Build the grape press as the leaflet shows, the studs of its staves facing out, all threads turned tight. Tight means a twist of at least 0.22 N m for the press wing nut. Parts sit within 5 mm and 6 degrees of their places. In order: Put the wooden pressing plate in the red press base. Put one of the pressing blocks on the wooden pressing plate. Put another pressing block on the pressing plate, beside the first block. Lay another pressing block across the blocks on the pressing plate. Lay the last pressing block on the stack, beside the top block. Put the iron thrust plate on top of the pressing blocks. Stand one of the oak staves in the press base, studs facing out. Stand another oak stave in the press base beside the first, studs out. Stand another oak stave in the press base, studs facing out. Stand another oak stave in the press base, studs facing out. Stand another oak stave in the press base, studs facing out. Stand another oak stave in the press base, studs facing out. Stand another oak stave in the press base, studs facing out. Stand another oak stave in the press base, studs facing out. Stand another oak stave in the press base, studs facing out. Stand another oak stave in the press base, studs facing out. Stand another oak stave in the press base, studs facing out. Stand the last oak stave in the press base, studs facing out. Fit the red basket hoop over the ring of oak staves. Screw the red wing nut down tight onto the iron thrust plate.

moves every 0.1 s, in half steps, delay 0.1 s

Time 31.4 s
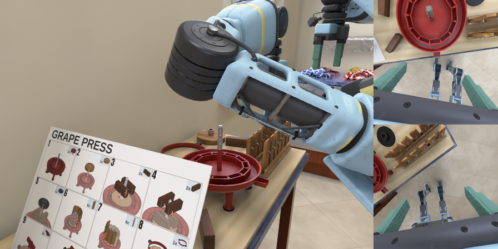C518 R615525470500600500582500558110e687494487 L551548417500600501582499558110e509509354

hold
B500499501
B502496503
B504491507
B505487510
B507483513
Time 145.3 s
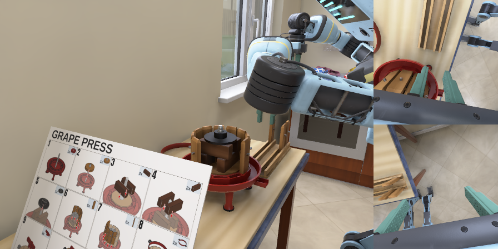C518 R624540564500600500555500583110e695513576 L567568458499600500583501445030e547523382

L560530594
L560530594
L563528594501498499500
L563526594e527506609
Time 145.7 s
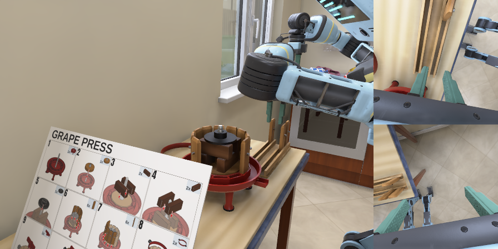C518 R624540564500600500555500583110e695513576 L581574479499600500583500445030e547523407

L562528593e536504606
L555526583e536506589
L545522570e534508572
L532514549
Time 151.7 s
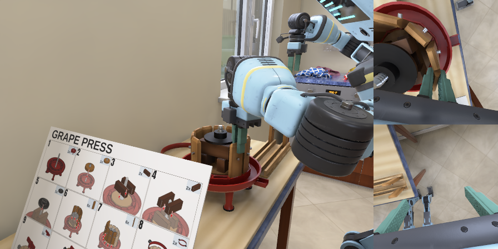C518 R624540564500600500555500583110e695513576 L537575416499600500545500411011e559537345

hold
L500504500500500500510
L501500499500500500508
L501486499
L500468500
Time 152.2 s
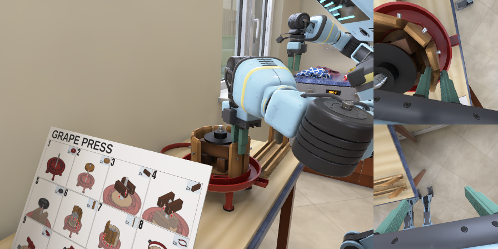C518 R624540564500600500555500583110e695513576 L537575416499600500545500411019e559537344

L500450503
L504438507
L514452530499496499500
L528478556499492499500e474480546
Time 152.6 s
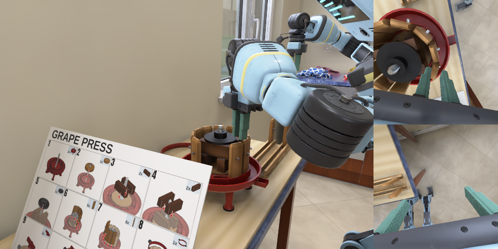C518 R624540564500600500555500583110e695513576 L538564417499600500546501411019e558534347

L541502582500488500500e469480558
L550516598500486500500e464484576
L555522607500484500500e464484591
L555524610500484500511
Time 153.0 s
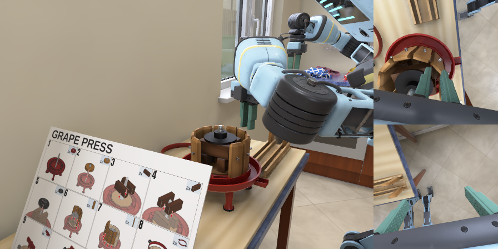C518 R624540564500600500555500583110e695513576 L547565436500600500554500416019e551530360

L555522610500484500500
L557522608501484499500
L555522610501484499500
L555524610500484500500e498490616
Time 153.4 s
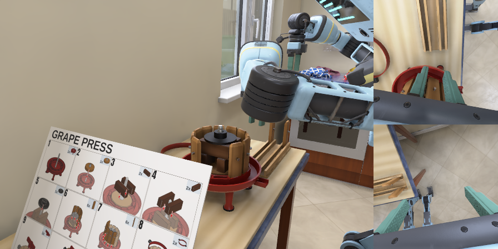C518 R624540564500600500555500583110e695513576 L560570461500600499564500423030e545528384

L557522611501484501500
L555522610503486500500
L555524610501486499500
L555522610500484500500e532502614
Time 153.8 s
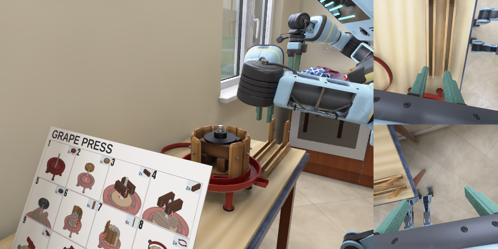C518 R624540564500600500555500583110e695513576 L572575485500600499572500431030e547527410

L555520610501484501500e544498609
L554520608503484500500e550502601
L547518598503486500500
L542516584501488501500
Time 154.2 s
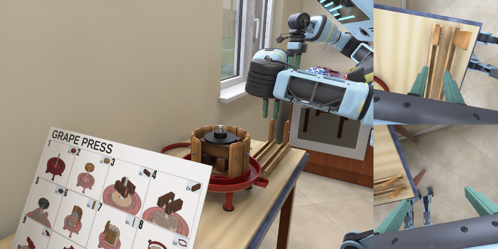C518 R624540564500600500555500583110e695513576 L585579509500600500580500440030e557528435

L530512562500492500500
L517508539501494499500
L505504517
hold
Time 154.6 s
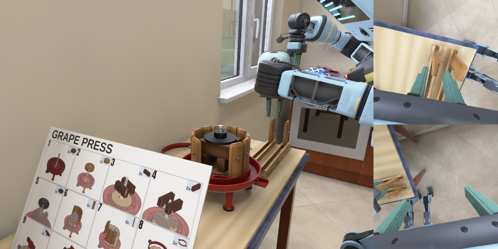C518 R624540564500600500555500583110e695513576 L591582521500600500584499445030e566530448

hold
hold
L500516500
L500534500501500501500
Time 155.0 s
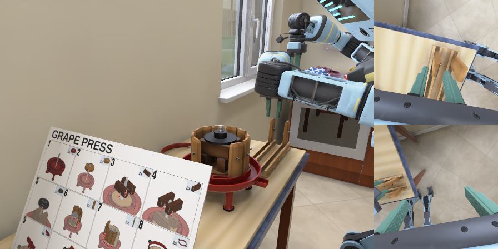C518 R624540564500600500555500583110e695513576 L591582521500600500584500445030e566530449

L500540500
L500536500500500500470
L500522500
L500510500
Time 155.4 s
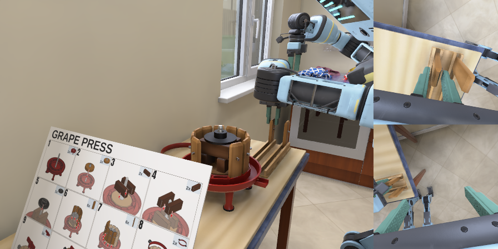C518 R624540564500600500555500583110e695513576 L591590521500600500584500445017e566535449

hold
hold
hold
L500488500e503486503
L499468499
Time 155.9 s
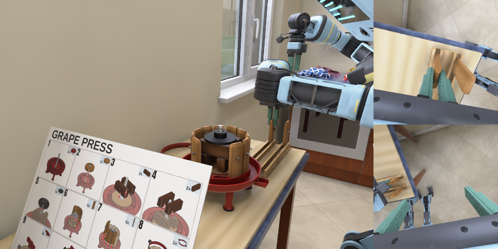C518 R624540564500600500555500583110e695513576 L591590521500600500584500445011e566535449

L496436493500502500500
L491412484500504500500
L479400465499510501500e486446467
L464402443499516501500e472448447
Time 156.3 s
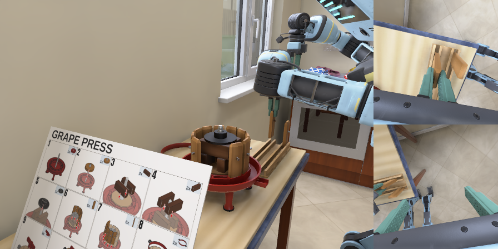C518 R624540564500600500555500583110e695513576 L590578520500600501583500444011e565528447

L453416423500522500500e460460428
L446432409499524499500e455474416
L440448400499526499500e455484408
L437460397499530501500e462478397
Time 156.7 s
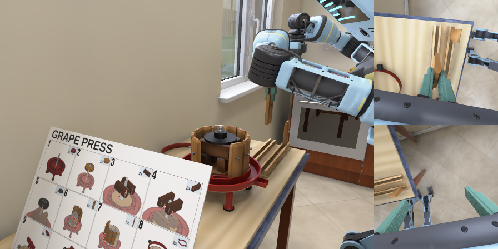C518 R624540564500600500555500583110e695513576 L580559504500600501573501432011e557519432

L436468396499530501500e470474391
L435468394499530499500e480470387
L436468393499528499500e487478389
L438468394499528499500e490498395
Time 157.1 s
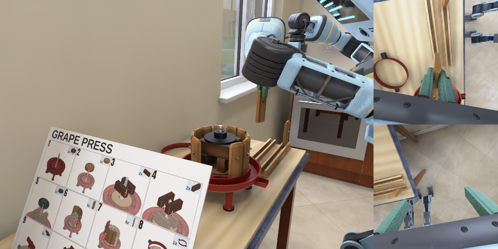C518 R624540564500600500555500583110e695513576 L566551481500600501556501417011e550514408

L436468396497530500500e500494397
L436468396499530501500e508490400
L436468396500530500500e511502406
L436468396500530500500e510514417
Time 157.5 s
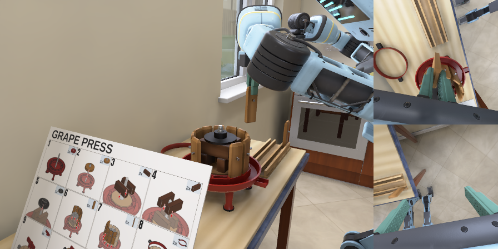C518 R624540564500600500555500583110e695513576 L552544457500600501536501407011e550512384

L436468396499528501500e513516425
L436468396499528501500e517514430
L436472396499530501500e524500434
L437480397500530500500e531492433
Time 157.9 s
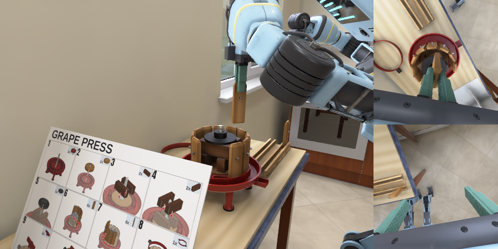C518 R624540564500600500555500583110e695513576 L538537434500600501515501401011e552515366

L445506412500524500500e526502443
L459538435499518501500
L475576464499512501500
L489604485
